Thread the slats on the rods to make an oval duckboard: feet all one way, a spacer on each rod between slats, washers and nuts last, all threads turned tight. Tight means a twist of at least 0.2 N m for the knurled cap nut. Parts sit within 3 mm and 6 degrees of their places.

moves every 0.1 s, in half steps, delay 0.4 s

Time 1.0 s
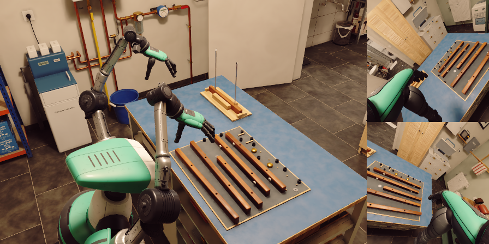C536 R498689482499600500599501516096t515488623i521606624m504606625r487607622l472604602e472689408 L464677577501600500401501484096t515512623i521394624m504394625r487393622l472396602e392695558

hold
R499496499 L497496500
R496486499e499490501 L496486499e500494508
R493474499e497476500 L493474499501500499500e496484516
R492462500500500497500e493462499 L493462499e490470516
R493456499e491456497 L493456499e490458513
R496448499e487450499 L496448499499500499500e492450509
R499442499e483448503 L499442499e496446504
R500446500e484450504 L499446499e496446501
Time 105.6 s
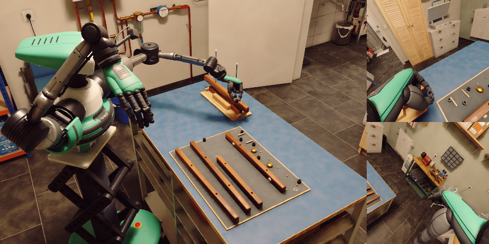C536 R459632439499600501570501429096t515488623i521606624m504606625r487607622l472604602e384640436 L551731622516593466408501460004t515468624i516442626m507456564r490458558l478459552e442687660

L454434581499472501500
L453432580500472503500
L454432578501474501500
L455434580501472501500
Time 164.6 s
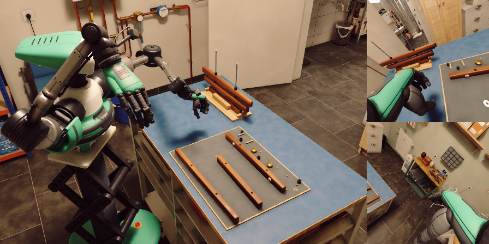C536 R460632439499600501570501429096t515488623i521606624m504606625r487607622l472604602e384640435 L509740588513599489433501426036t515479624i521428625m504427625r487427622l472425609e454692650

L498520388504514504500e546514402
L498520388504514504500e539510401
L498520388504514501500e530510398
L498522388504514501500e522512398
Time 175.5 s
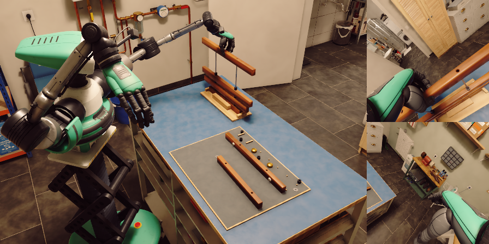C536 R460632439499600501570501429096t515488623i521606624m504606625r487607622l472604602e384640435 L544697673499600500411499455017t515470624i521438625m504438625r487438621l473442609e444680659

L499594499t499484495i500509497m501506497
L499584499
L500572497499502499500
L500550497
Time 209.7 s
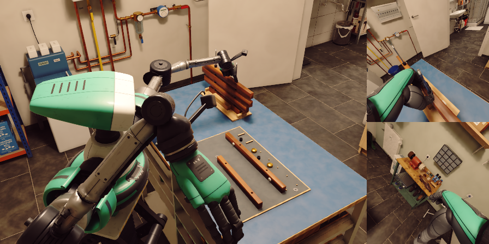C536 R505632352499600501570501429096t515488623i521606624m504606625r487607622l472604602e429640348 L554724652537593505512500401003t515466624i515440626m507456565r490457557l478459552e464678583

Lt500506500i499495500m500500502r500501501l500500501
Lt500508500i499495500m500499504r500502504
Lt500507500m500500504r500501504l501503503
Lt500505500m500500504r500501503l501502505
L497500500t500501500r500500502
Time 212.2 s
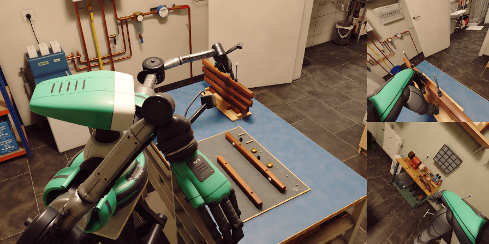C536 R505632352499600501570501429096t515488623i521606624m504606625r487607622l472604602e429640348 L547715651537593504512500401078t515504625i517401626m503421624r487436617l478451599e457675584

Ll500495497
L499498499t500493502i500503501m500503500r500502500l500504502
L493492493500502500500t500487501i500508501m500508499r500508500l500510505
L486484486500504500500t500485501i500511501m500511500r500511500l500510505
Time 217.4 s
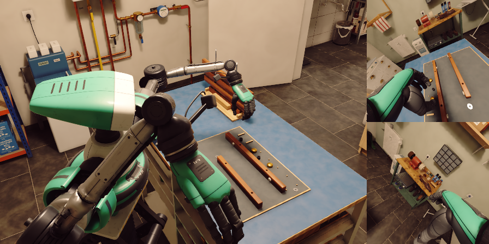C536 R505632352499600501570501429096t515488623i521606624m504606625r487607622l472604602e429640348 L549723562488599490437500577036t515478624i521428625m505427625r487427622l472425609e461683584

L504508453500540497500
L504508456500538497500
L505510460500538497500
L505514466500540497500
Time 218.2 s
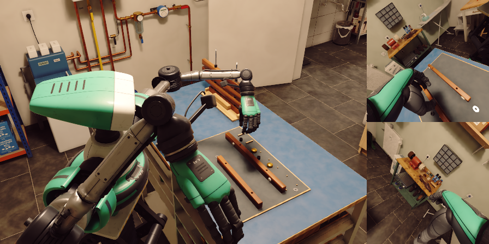C536 R505632352499600501570501429096t515488623i521606624m504606625r487607622l472604602e429640348 L551727544489599499489500599036t515478624i521428625m505427625r487427622l472425609e477684579

L516540504500538497500
L516542507499540496500
L514542508499540496500e544504473
L514542508500540497500
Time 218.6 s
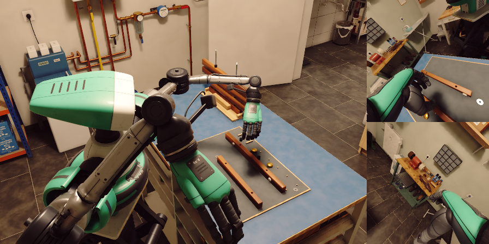C536 R505632352499600501570501429096t515488623i521606624m504606625r487607622l472604602e429640348 L553732541491600501518500598036t515478624i521427625m505427625r487427622l472425609e486685575

L517540508500540497500
L517542508500540497500
L517542508499540496500
L514542508499540496500
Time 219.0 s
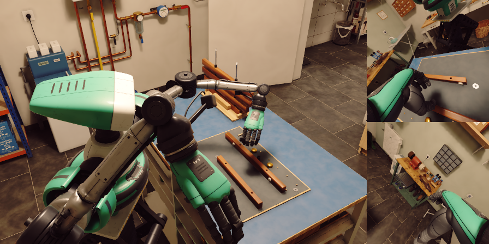C536 R505632352499600501570501429096t515488623i521606624m504606625r487607622l472604602e429640348 L557741542494600502545501590036t515478624i521427625m505427625r487427622l472425609e494686569

L516542510499540499500
L517540508499538499500
L516540507499538499500
L513536507499536499500
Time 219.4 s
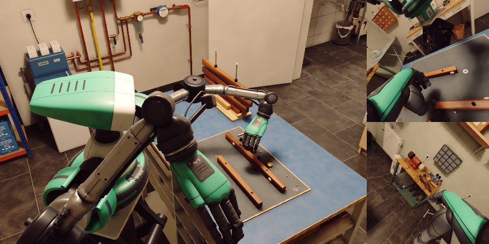C536 R505632352499600501570501429096t515488623i521606624m504606625r487607622l472604602e429640348 L560750544497600502568500573036t515478624i521428625m505427625r487427622l472425609e502690562

L510528507499526499500
L507518504499516499500
L504508501500508497500
L501502501501504499500
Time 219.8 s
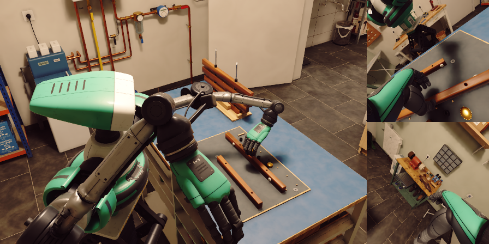C536 R505632352499600501570501429096t515488623i521606624m504606625r487607622l472604602e429640348 L563758546499600501586501552036t515478624i521428625m505427625r487427622l472425609e508693553

hold
hold
hold
L497508497500494500500
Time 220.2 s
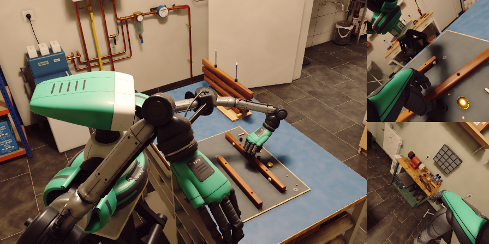C536 R505632352499600501570501429096t515488623i521606624m504606625r487607622l472604602e429640348 L565762547500600500591500542036t515478624i521428625m505427625r487427622l472425609e510695550

L494516494500490500500
L494528494499490499500
L499534499499494499500
L500532500
L501524499
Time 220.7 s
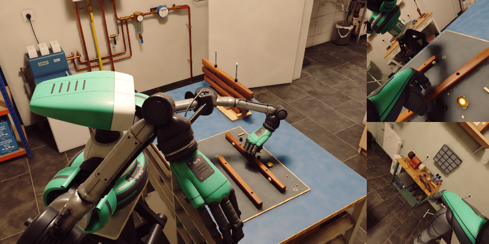C536 R505632352499600501570501429096t515488623i521606624m504606625r487607622l472604602e429640348 L564763546500600500590500544036t515478624i521428625m505427625r487427622l472425609e509695551

L499512499
L499504501
hold
Lt500498500i500502500m499503500r500504500l500502500
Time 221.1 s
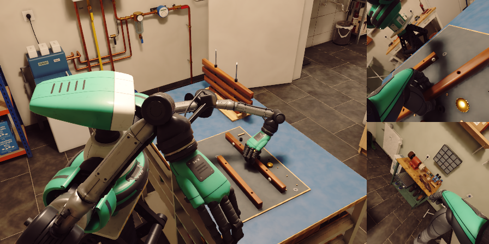C536 R505632352499600501570501429096t515488623i521606624m504606625r487607622l472604602e429640348 L564769546500600500588500547036t515478624i521428625m505427625r487427622l472425609e510698549

Lt500496500i500505500m499505500r500506500l500504500
Lm500505500r500506500l500504500
Lt500497500i500505500m500505500r500506500l500505500
Lt500497500i500505500m500505500r500506500l500505500
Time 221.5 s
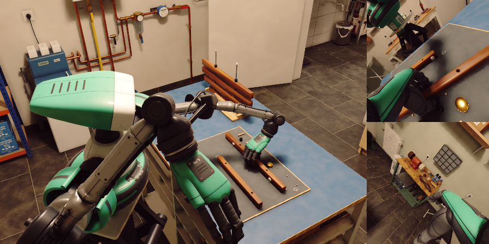C536 R505632352499600501570501429096t515488623i521606624m504606625r487607622l472604602e429640348 L564770546500600500588500547036t515478624i521428625m504427625r487427622l472425609e510698549

Lt500497500i500505500m500505500r500506500l500505500
Lt500497500i500505500m500505500r500501499l500506500
Lt500497500i500505500m500506500r500500499l500506500
Lt500501500i500501500m500501500r500501499l501506500
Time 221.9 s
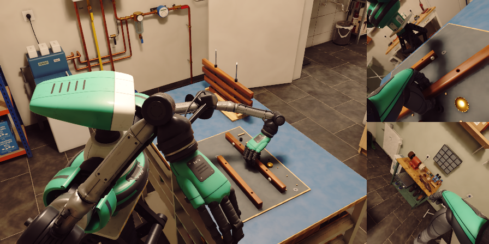C536 R505632352499600501570501429096t515488623i521606624m504606625r487607622l472604602e429640348 L564770546500600500588500547026t515474624i521433625m504434625r487435622l472431609e510698549

L500500500t500494499i500503499m500502499r500501500
Lt501487497i500506498m500503498
Lt501482495i499508497m500504498r500502500l500502499
hold
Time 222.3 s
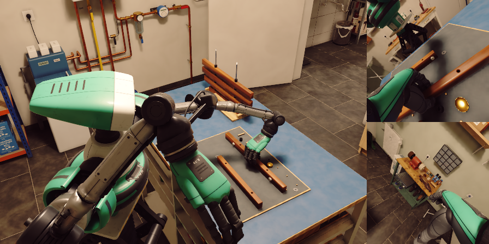C536 R505632352499600501570501429096t515488623i521606624m504606625r487607622l472604602e429640348 L564770546500600500588500547019t515473624i521438626m504438626r487437621l472438610e510698549

Lt501482495i499509497m501506498
Lr500502499
hold
Ll500501500
L499496499
L489486494e493482521
L477468489
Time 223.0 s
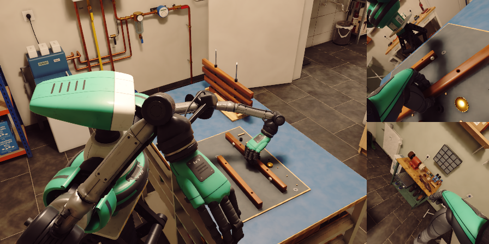C536 R505632352499600501570501429096t515488623i521606624m504606625r487607622l472604602e429640348 L564770546500600500588500547017t515471624i520439625m504439626r487439621l472440609e510698549

L459444479
L447428474499498501500
L455438478
L470456485
L486478492
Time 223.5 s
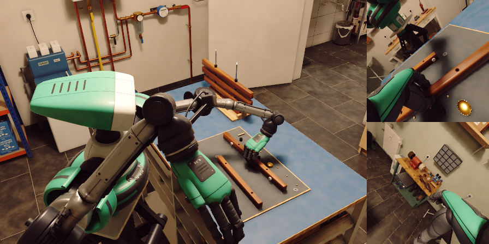C536 R505632352499600501570501429096t515488623i521606624m504606625r487607622l472604602e429640348 L561766544500600500588499547017t516471624i520439625m504439626r487439621l472441609e505693557

hold
hold
hold
hold
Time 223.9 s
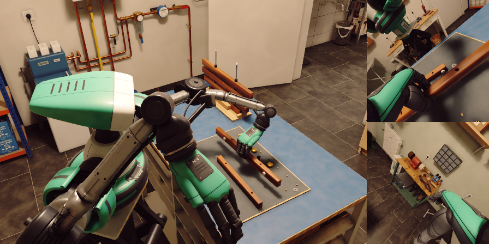C536 R505632352499600501570501429096t515488623i521606624m504606625r487607622l472604602e429640348 L553756540500600500588500548017t516471624i520439625m504439626r487439621l472441609e499690564

B498502500
B494506500
L499498501 B489511500
B485515500
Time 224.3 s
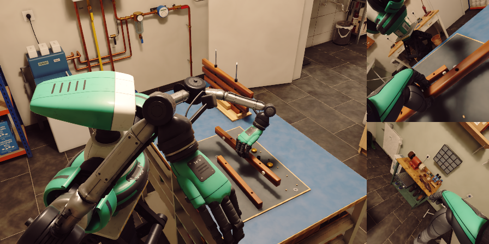C536 R505632352499600501570501429096t515488623i521606624m504606625r487607622l472604602e429640348 L553755540500600500588501548017t516471624i520439625m504439626r487439621l472441609e499690564

B480520501
B476524501
B473527500
B470530500
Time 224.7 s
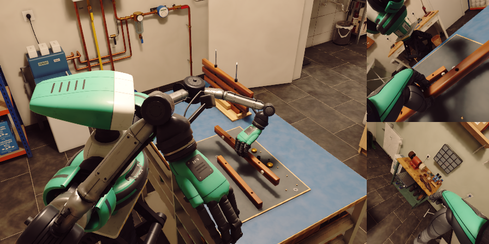C536 R504632354499600501570501429096t515488623i521606624m504606625r487607622l472604602e427640353 L551755543499600500588501548017t516471624i520439625m504439626r487439621l472441609e496690569

B467533501
B465535501
Lt499483494r501501500 B463537500
B462538500
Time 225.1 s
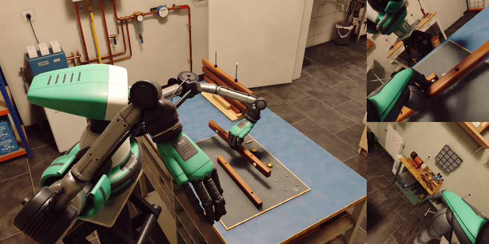C536 R496632368499600501570501429096t515488623i521606624m504606625r487607622l472604602e419640367 L544755556499600500588501548017t516471624i520439625m504439626r487439621l472441609e489690583

B461538501
B462538501
B463537501
B464536501
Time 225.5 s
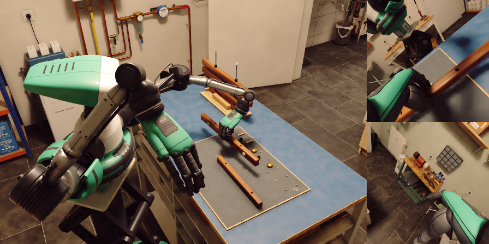C536 R487632387499600501570501429096t515488623i521606624m504606625r487607622l472604602e410640386 L534755575499600500588501548017t516471624i520439625m504439626r488439621l472441609e479690602

B466534501
B468532500
B471529500
B474526500
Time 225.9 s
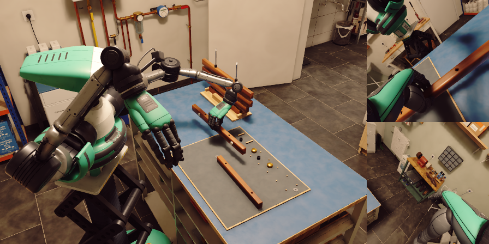C536 R476632407499600501570501429096t515488623i521606624m504606625r487607622l472604602e400640405 L523755595500600500588501548017t516471624i520439625m504439626r488439621l472441609e468690621

B479521501
B483517501
B487513500
B491509500
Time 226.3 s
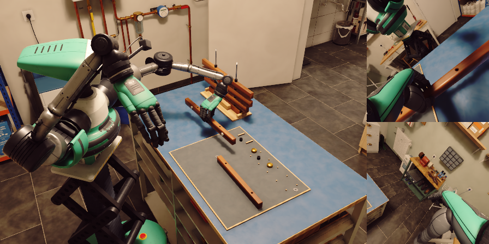C536 R468631423499600501570501429096t515488623i521606624m504606625r487607622l472604602e391640420 L514755611500600499588501548017t516471624i520439625m504439626r488439621l472441609e460690637

hold
hold
hold
hold
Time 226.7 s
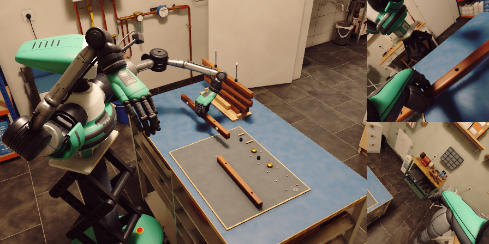C536 R464632431499600501570501429096t515488623i521606624m504606625r487607622l472604602e388640427 L510755620500600499587501548017t516471624i520439625m504439626r488439621l472441609e456690644

hold
hold
hold
hold
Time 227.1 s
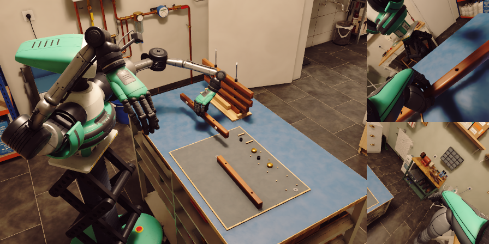C536 R464632431499600501571501429096t515488623i521606624m504606625r487607622l472604602e388640428 L510755620500600500587501549017t516471624i520439625m504439626r488439621l472441609e456690644

hold
hold
hold
L499478501
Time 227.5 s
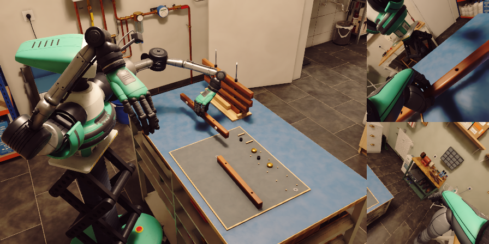C536 R463632432499600501571501429096t515488623i521606624m504606625r487607622l472604602e388640428 L510755620500600500587501549017t516471624i520439625m504439626r488439621l472441609e456690644

L499456501
L500426500
L499406499501498499500t500483495i501509497l501501500
L497402500501494499500
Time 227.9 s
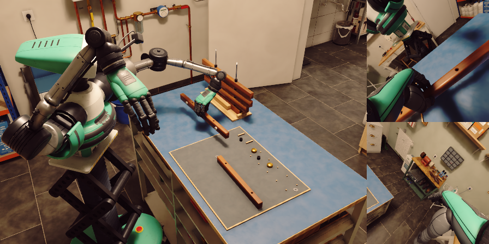C536 R464632431499600501571501429096t515488623i521606624m504606625r487607622l472604602e388640428 L510755620499600500587501549017t516471624i520439625m504439626r488439621l472441609e455690644

L494416500501486501500
L493436501501476501500
L493452499500470500500
L490464499500466500500
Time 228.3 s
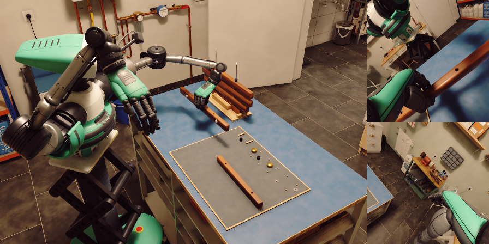C536 R464632431499600501571501429096t515488623i521606624m504606625r487607622l472604602e388640428 L510739620500600500587500549017t516471624i521439625m504439626r488439621l473441609e453686646

L489470500500462500500
L489474500500460500500
L490474499499458499500
L490474499499460499500
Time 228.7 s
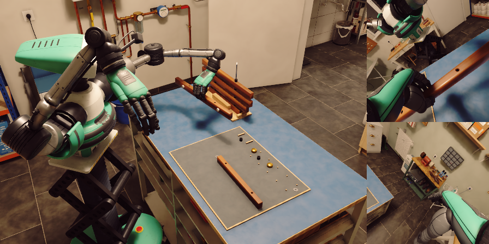C536 R464632432499600501571501429096t515488623i521606624m504606625r487607622l472604602e388640428 L508727620500600500577500563017t516471624i522439625m504439626r488439621l473441609e450684649

L489472500499460499500
L489472500500460500500
L489474500499460501500
L487474499497460500500
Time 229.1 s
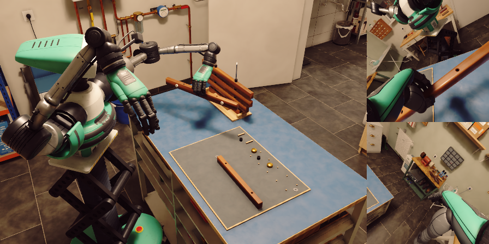C536 R463632431499600501571501429096t515488623i521606624m504606625r487607622l472604602e388640428 L506722620500600500556500583017t516471624i522439625m504439626r488439621l473441609e443683654

L489474500499460499500
L489474500500460500500
L490474499500460500500
L490472499499460499500
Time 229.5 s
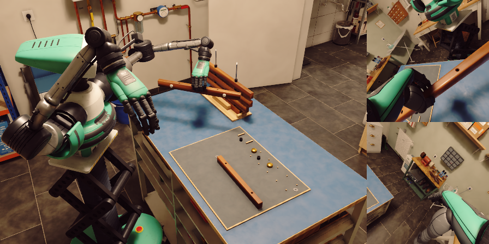C536 R463632431499600501571501429096t515488623i521606624m504606625r487607622l472604602e388640428 L504717620499600500530500595017t516471624i522439625m504439626r488439621l473441609e435683658

L489474500499460499500
L489474500500460500500e462508513
L489474500500460500500e466510509
L490472499499460499500
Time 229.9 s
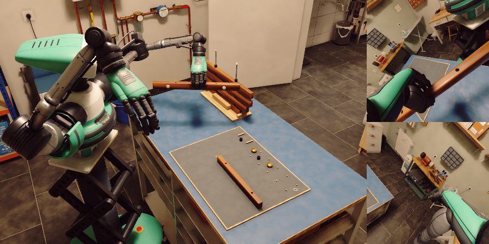C536 R463632432499600501571501429096t515488623i521606624m504606625r487607622l472604602e388640428 L502712620500600500501500600017t516471624i522439625m504439626r488439621l473441609e427683661

L490474499499460499500
L487474499500460500500
L487474499500460500500
L490472499500460500500
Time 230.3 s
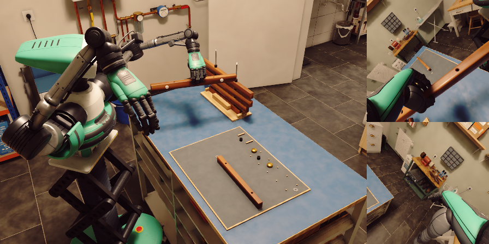C536 R463632432499600501571501429096t515488623i521606624m504606625r487607622l472604602e388640428 L500707620500600500473500596017t516471624i522439625m504439626r488439621l473441609e419684663

L490474499500460500500
L489474500500460500500
L489474500501460499500
L489474500501462499500e484506502
